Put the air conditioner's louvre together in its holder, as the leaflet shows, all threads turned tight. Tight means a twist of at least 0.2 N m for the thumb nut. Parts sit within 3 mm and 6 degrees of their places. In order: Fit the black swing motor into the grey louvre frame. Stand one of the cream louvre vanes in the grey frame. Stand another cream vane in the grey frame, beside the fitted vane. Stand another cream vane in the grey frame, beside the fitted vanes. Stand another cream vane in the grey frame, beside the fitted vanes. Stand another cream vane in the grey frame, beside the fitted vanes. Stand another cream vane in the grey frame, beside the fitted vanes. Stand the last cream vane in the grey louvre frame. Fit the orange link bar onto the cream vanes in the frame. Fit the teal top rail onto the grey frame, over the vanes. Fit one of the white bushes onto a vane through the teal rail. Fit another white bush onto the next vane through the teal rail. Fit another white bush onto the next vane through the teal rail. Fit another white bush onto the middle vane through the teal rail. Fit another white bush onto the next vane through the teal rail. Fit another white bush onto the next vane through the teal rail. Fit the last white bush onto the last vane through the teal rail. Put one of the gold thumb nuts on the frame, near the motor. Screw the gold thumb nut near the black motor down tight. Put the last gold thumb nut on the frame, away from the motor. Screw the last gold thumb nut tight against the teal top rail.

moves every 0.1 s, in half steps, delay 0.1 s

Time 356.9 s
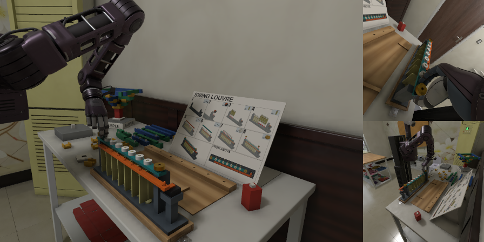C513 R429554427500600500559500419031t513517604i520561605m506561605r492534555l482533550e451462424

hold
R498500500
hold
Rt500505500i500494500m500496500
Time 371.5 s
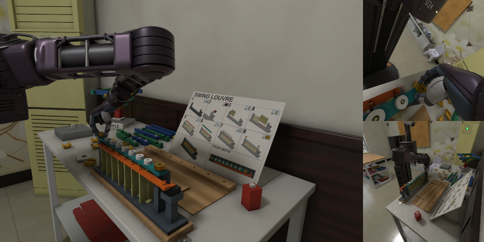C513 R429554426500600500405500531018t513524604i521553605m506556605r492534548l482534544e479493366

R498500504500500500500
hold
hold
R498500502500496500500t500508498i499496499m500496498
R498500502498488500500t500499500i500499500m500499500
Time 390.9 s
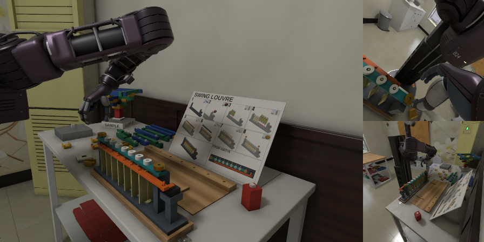C513 R425540423501600500424500435048t513509605i520569605m505570606r492534556l482533550e476477389

R456440461e489466479
R467458474e493474486
R481476485
R490490495
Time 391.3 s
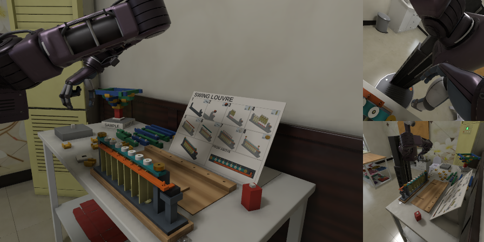C513 R417528415501600500424501435048t513509605i520569605m505570606r492534556l482533550e474471385

R496498500
hold
hold
B500499500
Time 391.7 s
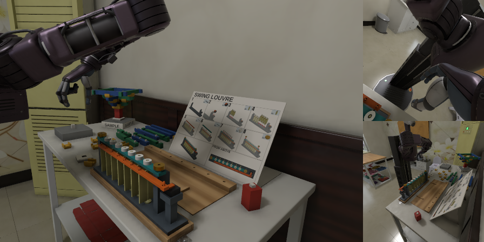C513 R416527415500600500424500435048t513509605i520569605m505570606r492534556l482533550e474470385

B499492500
B497480500
B494466500
B492456500
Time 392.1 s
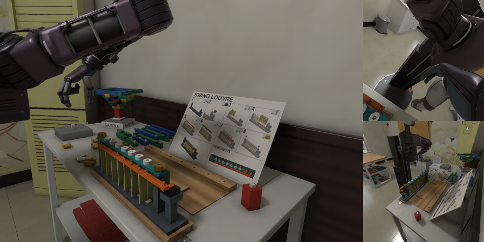C513 R419527412501600499424500435048t513509605i520569605m505570606r492534556l482533550e477470382

B492449500
B492449500
B492451500
B493458500
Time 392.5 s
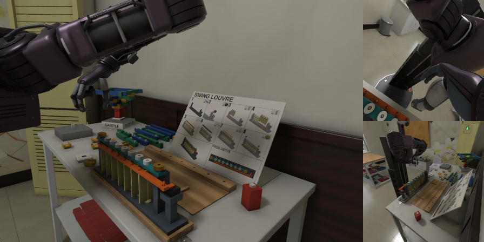C513 R437527396500600500424500435048t513509605i520569605m505570606r492534556l482533550e493470368

B495468500
B496480500
hold
hold
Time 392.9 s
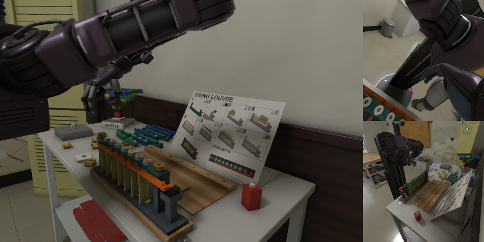C513 R446527388500600500424500435048t513509605i520569605m505570606r492534556l482533550e503470359

hold
hold
hold
hold
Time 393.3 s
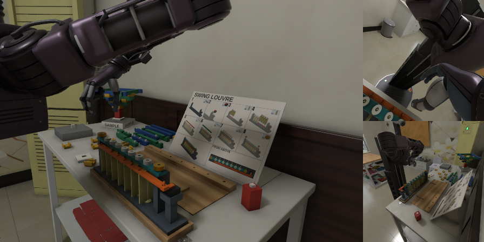C513 R445527388500600500424500435048t513509605i520569605m505570606r492534556l482533550e503470358

hold
hold
R500514506t500492500i500508500m500508500
R503534510t500487500i500513500m500513500
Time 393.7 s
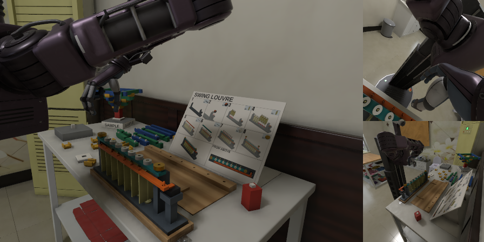C513 R446527388500600500424500435048t513509605i520570605m505570606r492534556l482533550e503470358

R507560520498498502500
R510580527498496504500e506538540
R510592531498496504500e505546546
R510592529e504546542
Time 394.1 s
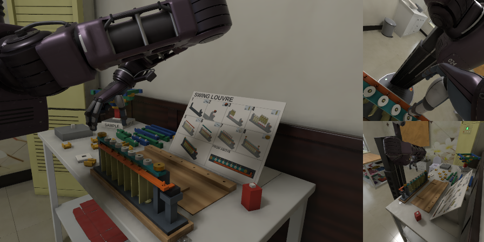C513 R447540392499600498425498433073t513496605i520582605m505583606r492534556l482533550e505475364

R507570520500498502500e502538532
R503546512
R500524506
R498512502
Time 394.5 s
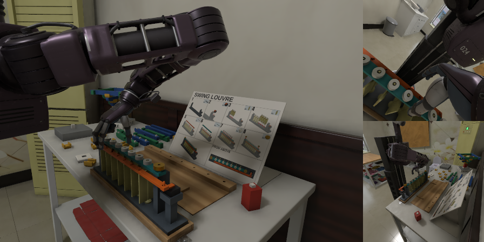C513 R449553396497600498426496433074t513496605i520582605m505583606r492534556l482533550e505483371

R498504500
hold
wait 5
R498506500
R500514498
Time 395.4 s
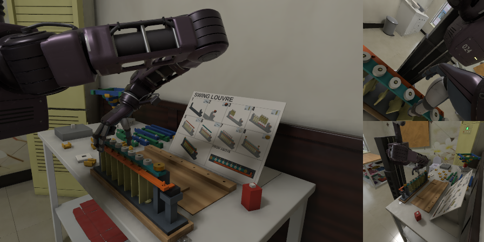C513 R449554396497600498426497433074t513496605i520582605m505583606r492534556l482533550e505484371

R500522498
R498528500
R498528500
R498526500
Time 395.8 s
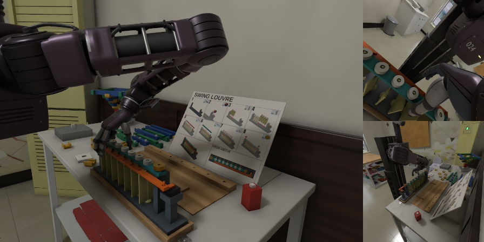C513 R449558396497600498426496433074t513496605i520582605m505583606r492534556l482533550e506486372

R498518498
R500512498
hold
R500502498
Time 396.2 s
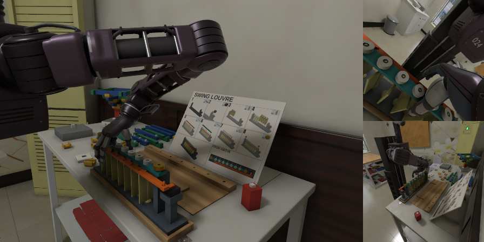C513 R449562396497600498426497433074t513496605i520582605m505583606r492534556l482533550e506489373

R500500498
hold
hold
hold
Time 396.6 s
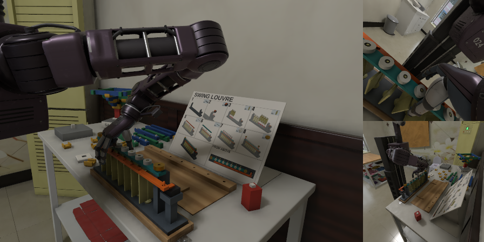C513 R450562395497600498426497433074t513496605i520582605m505583606r492534556l482533550e506489372

hold
R500500498
R500500496
R500500496
R500498498
Re498492500
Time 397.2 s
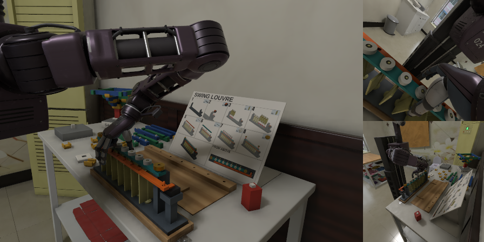C513 R450562395497600498426497433074t513496605i520582605m505583606r492534556l482533550e506489371

hold
R498500498
hold
R498500500
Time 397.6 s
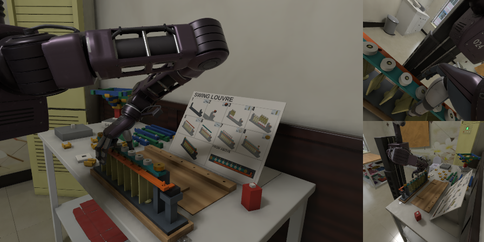C513 R451562395497600498426497432074t513496605i520582605m505583606r492534556l482533550e506488371

hold
hold
R496500502
R494500504
R494500506
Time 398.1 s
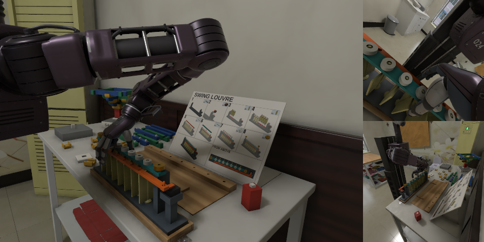C513 R450562395497600498426497433074t513496605i520582605m505583606r492534556l482533550e506488371

R494498508
R496488506
R496478504
R498468502
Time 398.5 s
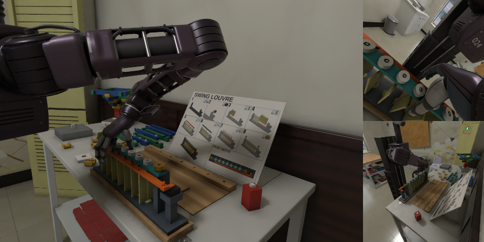C513 R450562396497600498426496433074t513496605i520582605m505583606r492534556l482533550e506488373

R498458502
R498444500
R494432498e495462484
R486414491e493450478
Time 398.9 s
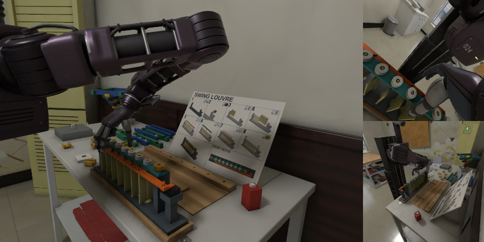C513 R450553396497600498426497433074t513496605i520582605m505583606r492534556l482533550e506484370

R475400481e490444473
R467398474
R466408470498500500500
R471432476
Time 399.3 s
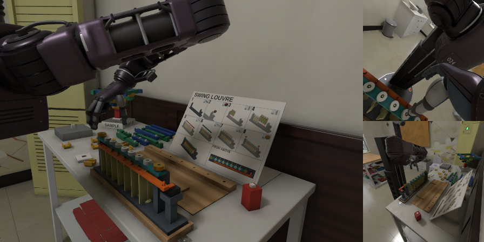C513 R446535393498600498426497433074t513496605i520582605m505583606r492534556l482533550e504474365

R479456485
R488478493
R494490498
hold
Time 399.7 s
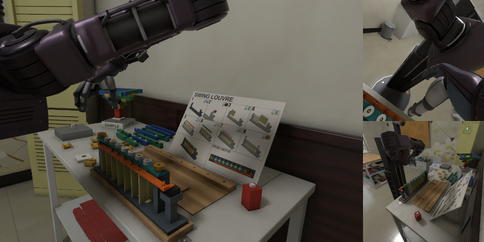C513 R442525389498600498426497433074t513496605i520582605m505583606r492534556l482533550e503469363

hold
hold
hold
hold
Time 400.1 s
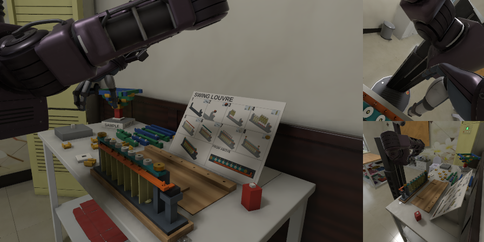C513 R442525389497600497426496433074t513496605i520582605m505583606r492534556l482533550e503469362

hold
hold
hold
hold
